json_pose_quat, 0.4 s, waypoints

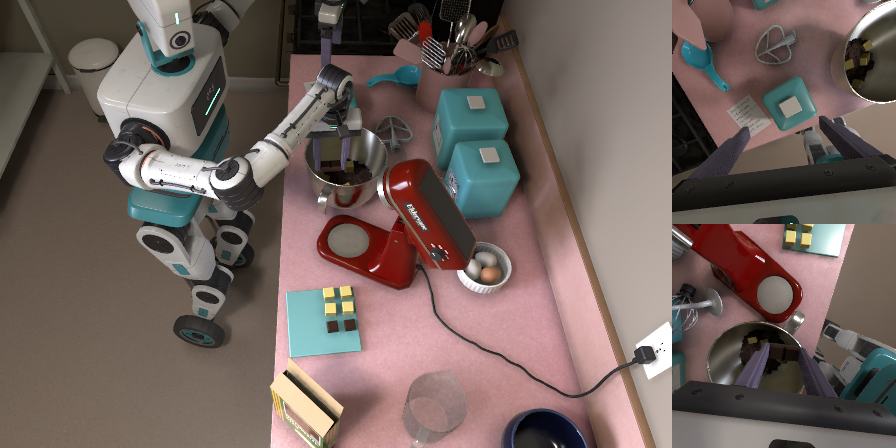R 467 -57 206, -1 0 -100, -95 -31 1, 53. L 389 288 268, 0 0 -100, 0 -100 0, 128. Base. Camera 634 -901 1186, -10 56 -82, 98 22 3
{"right": {"position": [0.467, -0.057, 0.206], "rotation": [0.004, 0.808, -0.589, -0.002], "gripper": 0.053}, "left": {"position": [0.389, 0.288, 0.268], "rotation": [0.000, -1.000, -0.001, 0.000], "gripper": 0.128}, "base": [0.000, 0.000, 0.000]}

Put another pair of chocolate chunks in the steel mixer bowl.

{"right": {"position": [0.482, -0.014, 0.124], "rotation": [-0.001, 0.811, -0.585, -0.002], "gripper": 0.052}}
